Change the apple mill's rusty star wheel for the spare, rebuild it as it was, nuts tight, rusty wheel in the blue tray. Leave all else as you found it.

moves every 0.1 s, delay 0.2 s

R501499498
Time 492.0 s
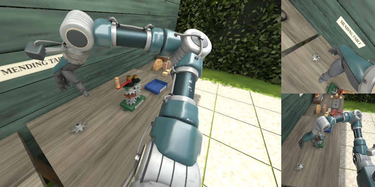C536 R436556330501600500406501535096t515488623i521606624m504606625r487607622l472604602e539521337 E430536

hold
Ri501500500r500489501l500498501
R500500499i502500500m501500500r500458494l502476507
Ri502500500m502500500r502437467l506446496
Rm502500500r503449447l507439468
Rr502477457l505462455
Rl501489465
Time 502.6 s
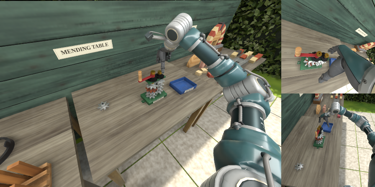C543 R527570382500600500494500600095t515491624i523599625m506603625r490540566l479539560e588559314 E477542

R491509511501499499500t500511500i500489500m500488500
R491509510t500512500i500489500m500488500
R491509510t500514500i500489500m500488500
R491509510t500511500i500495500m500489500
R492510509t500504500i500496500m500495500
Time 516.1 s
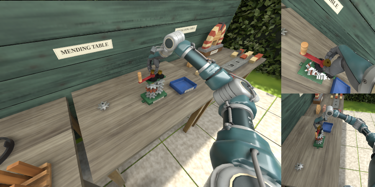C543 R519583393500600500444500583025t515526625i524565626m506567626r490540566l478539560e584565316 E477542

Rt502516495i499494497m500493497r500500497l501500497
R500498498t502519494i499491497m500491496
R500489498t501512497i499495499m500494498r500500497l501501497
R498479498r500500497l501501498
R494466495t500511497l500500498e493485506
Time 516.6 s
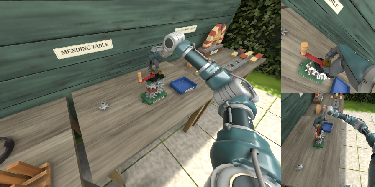C543 R520582393501600500444501583023t515528624i524565625m507566625r490540563l479539556e584564316 E477542

R488458491t500512497i499494499m499493498r500500497l500500498
R479457484t501514496i499493498m499492497l500500498
R469465477t501516496i499492498m500491497r500501497l500501498
R460479472t502517495l500501498
R456492469r500501498l500501498
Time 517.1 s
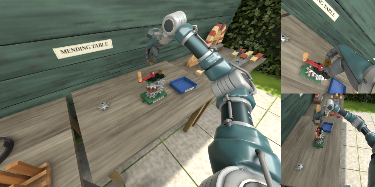C543 R512564387500600500444500583022t515528624i523564625m506566625r490540559l479540553e578556320 E477542

R456505469r500501498
R457514469
R459522471
R460527472m499490496r499502499l500501500
R464532475e487511505
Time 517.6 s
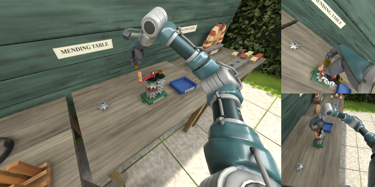C543 R490567373501600500444500583022t514528624i524564625m507566625r490541556l478541551e570558324 E477542

R466537476e488512504
R470540479
R472543480
R476546483t501511498i500495499m500493498
R479548485
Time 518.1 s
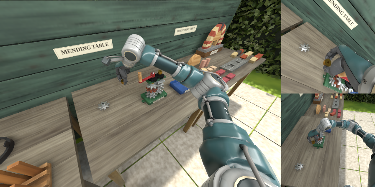C543 R473586362501600500444500583022t515528624i524564625m506566625r489543556l478542551e564566327 E477542

R482550487t501511497
R484551488i499496498
R487551491
R490552493e497521495
R493552495
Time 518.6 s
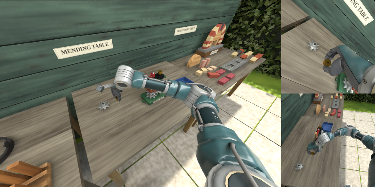C543 R465612356501600500444501583023t514527624i524564625m506566625r489543556l478542551e560579326 E477542

R495550496t501512497i499495499m500493497
R497542497i499496499
R498531498t502513497i499495499m499492497
R498519498t502515496i499494499
R499513498t501511497i500496499m499493497
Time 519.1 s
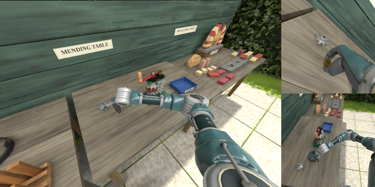C543 R462636354501600500444501583023t514527624i524564625m506566625r489543556l478542551e559589322 E477542

R500509499t501513497i499494499m500492497
R500508499t501515496i499494498
R500504499t502517495i499493498m500491496
hold
R500500499t502518495i499492498m500490496
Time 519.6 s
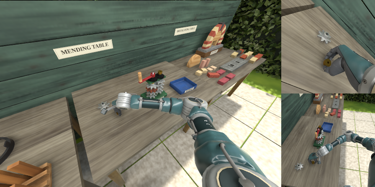C543 R462641354500600500444500583022t514527624i524564625m506566625r489543556l478542551e558591321 E477542

hold
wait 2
R499501499
R499502499
hold
hold
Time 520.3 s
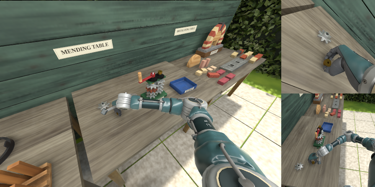C543 R462641354500600500444500583022t514527624i524563625m506566625r489543556l478542551e558591322 E477542

Rt501509498i499496499m500495499
R500501499t501500500i500499500m500499500
Rt500499500i500501500m500501500
Rt500499500i500502500m500502500
Rt500499500i500503500m500503500
R500498499t500498500i500503500m500503500
R500490499500501500500t500492500i500509500m500508500r500499504l501498502
R500479499501502500500i500509500m500506500l500499503
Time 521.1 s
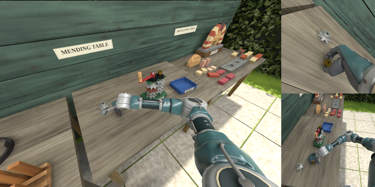C543 R462641354501600500444501583028t514525624i524566625m506569625r489543556l478542551e558591321 E477542

R503465500501506500500t501495500r500498507l501498505e499483507
R505454502501511500500t501499500l500499503
R509448505501515499500r500501503
R511448506502517499500r500500502l500500502
R513451507502518499500r500500502
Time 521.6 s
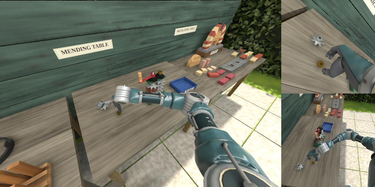C543 R465624356501600501456499590042t515518624i524575625m506575625r490541563l478540556e558584324 E477542

R513455508502519499500r500499503
R513460508502519499500r500500501l501500501
R512463507502519499500r500499501l501500501e492482506
R513466507502519499500e491481506
R513467508502519499500l500500501e489480506
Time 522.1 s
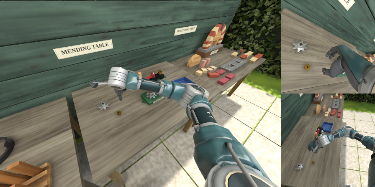C543 R472602360502600504488496599042t515518624i524575625m506575625r490541566l478540558e554575328 E477542

R513469508502519499500l500499501e493476505
R513468508502519499500e496468504
R514469508502519499500e499462503
R516469510502519499500
R518469511502519499500
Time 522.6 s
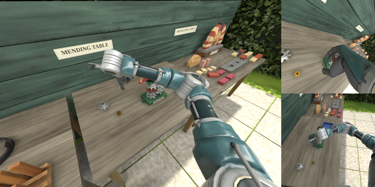C543 R479586365505600506522493597042t515518624i524575625m506575625r490540566l478539559e551562330 E477542

R519468512501519499500e504452496
R522468514502518499500e507448493
R525470516502517500500e508457491
R524481516501514500500e507473493
R522494515501511499500e508483494
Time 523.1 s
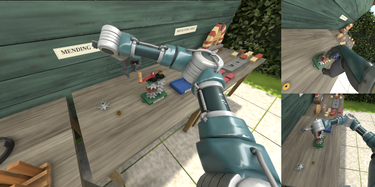C543 R490570373508599507552490585042t515518624i524575625m506575625r490540566l478539559e552539328 E477542

R517514511501510499500e507491496
R513528508502510499500e504496498
R507532504501509500500e499499500
R502528501501506500500e497499500
R500521499e498499500
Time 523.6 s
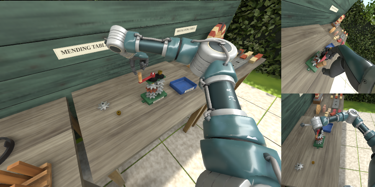C543 R499577379511599507567488574042t515518624i524575625m506575625r490540566l478539559e554534326 E477542

R499515498500501500500e499499500
R499508498
hold
hold
hold
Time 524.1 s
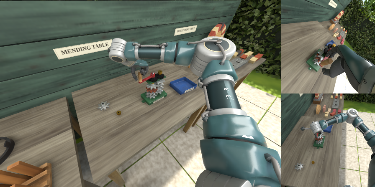C543 R499584379510599506569488571042t515518624i524575625m506575625r490540566l478539559e553534326 E477542

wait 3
R500499500t500506500i500495500m500495500
R501499501500500499500t500511500i500489500m500489500e498496499
Rt500512500i500488500m500489500e498495499
Rt500511500i500488500m500488500
R499500498t500503500i500499500m500499500
Rt500504498i499499499m500499499r500501499l501500499
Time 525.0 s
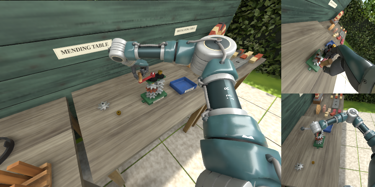C543 R499584379511599506569488571020t515529624i524564625m506564625r490540566l478539559e553532326 E477542

Rt501511496i499496498m500497498r500500497l501501498
Rt502519493i498491497m499492496l501501497
Rt502517494r500500497
Rt502518494i499491497m500492497r500500497l501500498
Rt501511497i500495499m500495499r500500497l500500498
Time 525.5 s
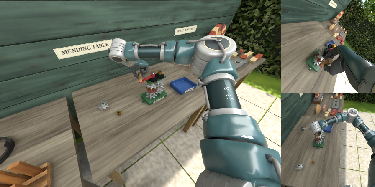C543 R499584379511599506569488572013t515533623i523561624m506561624r490540564l479540557e553532326 E477542

Rr500500497l500500498
Rr500500497l500500498
Rt501513496i499495498r500501497l500501498
Rt501515496i499493498m500494498l500501498
R500498499t501516495r500501498l500501498
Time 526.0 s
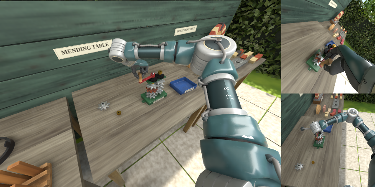C543 R499584379511599506569488572013t515532624i524560625m506560624r490540559l479540553e553532326 E477542

R501493500r500501498e501493497
R503487500500500501500t502518494i498492498m500493497l500501499e502490496
R503481500t502519494m500492497r500501499e502490496
R501478499i498490497m500491496r500502499e500487495
R499477498i498489496m499490495e497482494
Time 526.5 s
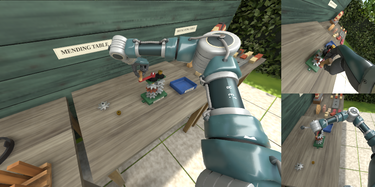C543 R500580380510599506569488572013t515533623i524561626m506561625r490541556l478542551e554529325 E477542

R499476498e497484494
R499478498e498489496
R500482498e499493497
R499489498
R499495499
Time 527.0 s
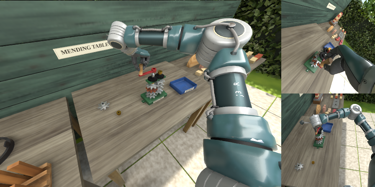C543 R500570380510599506569489572012t516534624i524561626m505561625r490543556l478542551e553522322 E477542

R499498499
hold
hold
R500492496
R500488493500499500500e502491495
R501492485500498500500e506487492
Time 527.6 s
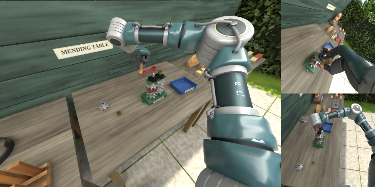C543 R500569380510599506569489572012t516534624i524561626m505561625r490543556l478542551e553521322 E477542

R503503477501497500500e511492493
R504518470501496499500e517502496
R505530467500495499500e519509499
R504538466500493499500e518513501
R504542467500492500500t501517494e517514502
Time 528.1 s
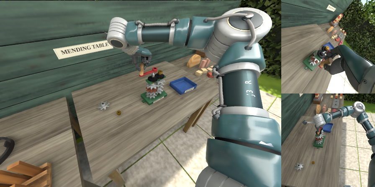C543 R501571370510599507565488575012t516533624i524561625m505561625r490543556l478542551e559519319 E477542

R504544469500491500500e514516503
R503545471500490499500e512518504
R503546473500490499500e508520505
R502547476500490499500e507521506
R503548478500491500500e505526507
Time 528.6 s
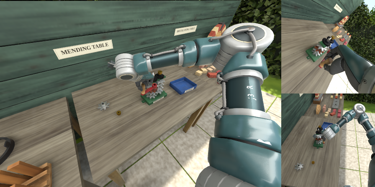C543 R503593355510599509552487584012t515533624i524561625m505561625r490543556l478542551e565528321 E477542

R502549480500492500500e502527508
R502548483500494500500e498526508
R501546487501495499500e494524508
R500538491501496499500e494520507
R500528495500497500500e496516504
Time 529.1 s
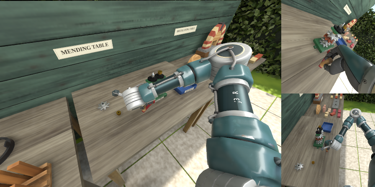C543 R505618345508599510540487591012t515533624i524561625m505561625r490543556l478542551e564540325 E477542

R500517498e498508503
R500512498e498507502
R499509499e499509501
R499508499e502510501
R500504499t500516495i498488496m500489495e502508500
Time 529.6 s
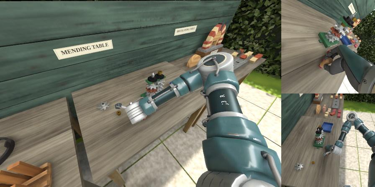C543 R505631343508599511537487592012t515533624i524561625m505561625r490543556l478542551e562547327 E477542

hold
hold
hold
Rt501512496i498491497m500492496
R499500499t500504499i499497499m500497499
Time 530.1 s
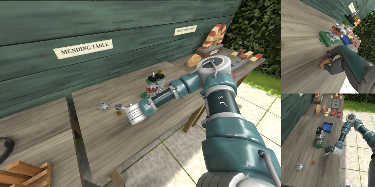C543 R505632344508599511537487592013t515533624i523561625m505561625r490543556l478542551e563548327 E477542

Rt500499500i500501500m500501500
Rt500499500i500501500m500501500
Rt500498500i500502500m500502500
R500498498t500498500i500502500m500502500
R500490498t500494500i500507500m500506500r500499501l500499501
R500480499500499500500t500489501i500511500m500511500r500499502l500500503
R500466501500498500500t500489501i500511500m501511500r500498506l501498505
R502455502499497500500r500499504l500499503e520475488
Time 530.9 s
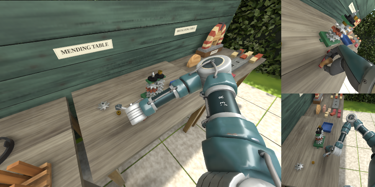C543 R505630343508599511537487592024t515527624i523567626m505567625r490542556l478541552e564546326 E477542

R503447505499495500500r500497504l501498505e524472484
R504446508499494501500r500498503e527476481
R506447513499494501500r500499503e529482480
R508449517498494501500e529486479
R511452522498493500500r500500502l500500501e529490479
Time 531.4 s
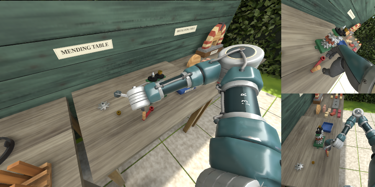C543 R506606347506599510530489595043t514518625i523576626m506576626r490539563l479539558e576534318 E477542

R513455527498491500500r500500502e526495480
R516459532498491501500r500501501
R517463536498491501500r500501501
R519470540498491501500
R520476543498491501500
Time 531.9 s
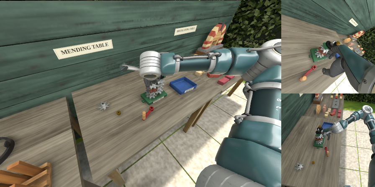C543 R513583361503600506517493598043t514518625i523576626m506576626r490540565l479539560e588532309 E477542

R522483545498491500500
R523490546498492500500e501502500
R522498547499493500500
R521506546499494501500
R519517541499495501500
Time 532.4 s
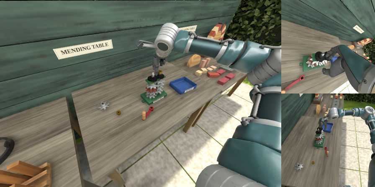C543 R524574384502600501502499600043t514518625i523576626m506576626r490540566l479539560e589533308 E477542

R516524534500496500500
R510527521500497500500
R504525510500498500500
R501520502
R499514499e500503501
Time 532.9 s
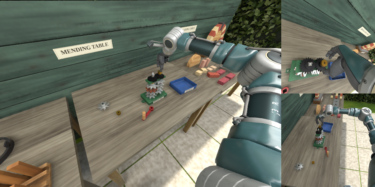C543 R532584401500600499494501600043t514518625i523576626m506576626r490540566l479539560e587538312 E477542

R499508498
hold
R499500498
hold
hold
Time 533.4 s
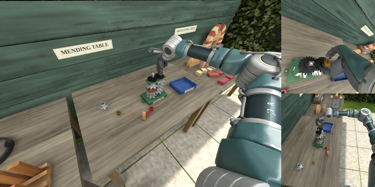C543 R532590401500600500494500600043t514518625i523576626m506576626r490540566l479539560e587539312 E477542

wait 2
R500500499t501507500i500493500m500494500
Rt501512500i500488500m500488500
R500500499t500513500i500487500m500487500
Rt500503499i500496499m500497499
Rt501513496i499495498m500495497r500500499l500500499
Rt503530488i498487495m499488494r500500497l501500497
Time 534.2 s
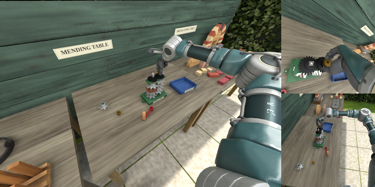C543 R532590402500600500494500600025t515526625i524566626m506567626r490540566l479539560e587539312 E477542

Rt505543479i497479492m499480491
Ri497479492r500500497l501501497
Rt506542478i497477491m499479490r500500497l501500497
R500498499500498500500l500500498
R500498499500487500500r499500497l500500498
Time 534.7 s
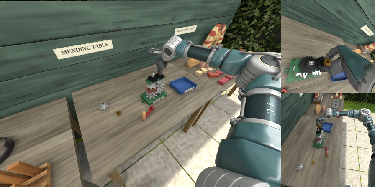C543 R532590401501600500494500600021t515529624i524565625m506566625r491540562l479540556e587539312 E477542

R500498500500476500500t506541479r499500497l500500498
R500498500500469500500
R499498499500468500500m501481491r500501498l500501498
R498498499501467500500
R498498498501468501500t497541479e495506506
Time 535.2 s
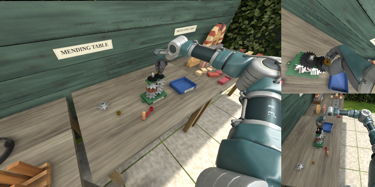C543 R533590402501600499456501590019t522530624i524565625m504563624r490540558l479540553e589543311 E477542

R498498498500472501500t496541479m501484492r500501499l500501499
R498498498500478500500
R498498498501487500500t495538482i496480493m501485493r500501499l500501499
Rt498541478i496478491m500482491r500501499
hold
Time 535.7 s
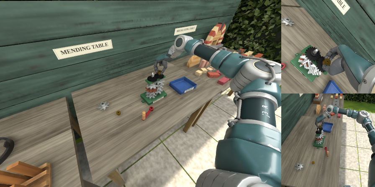C543 R532590401500600500423501564020t517529624i524564625m505565625r490541557l478541551e586545314 E477542

R499499500500500500500t502541479r499502499
Ri496480492
R499498500
hold
hold
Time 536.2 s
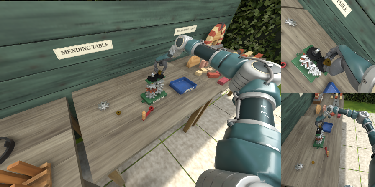C543 R532590401500600499422500563020t514529624i523564625m504565625r490543556l478542551e586546314 E477542

Rt502533486i498484494m501485493
Rt500512497i499494498m501495498
Rt500499500i500501500m500501500
R499498500t500499500
R496498503t500500499i500502500m500502500
R492498507t499500499i500503500m500503500
R493499516t499497499i500506500m500506500r500499501l500499501
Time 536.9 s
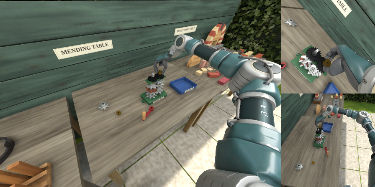C543 R532590402500600500422500563027t515523625i524565625m504566625r489543556l478542551e585545314 E477542

R495499523501502500500t499495499i500511500m501511500
R487499522t499499499i500511500m502510500r500498506l501498505
R478499513500502500500i500507500r500499504l501499504
R476499497500502499500t502504500r500499507l501498504
R480498483t506505500l501499503e506495495
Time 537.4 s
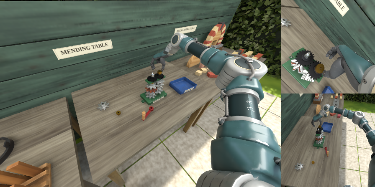C543 R527590411500600500424500564052t510511624i524578625m506578625r490541560l478540555e575545320 E477542

R493499473500502500500t509502501r500499504e519495488
R509500473500503500500t508498501r500500502l500500502
R522501485t505497501
R526501499500502500500t501496501r500500501l500500501
R518501514500502500500t498497500l501500501
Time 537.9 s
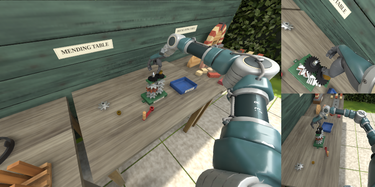C543 R526589403500600500425500567046t519518624i524578625m506579625r490541565l478539558e583544316 E477542

R508501522500502499500t494498500
R493501522500502499500t492502500
R480500515t493507500
R474499499500502500500t498509500
R477498484t503509500e503494498
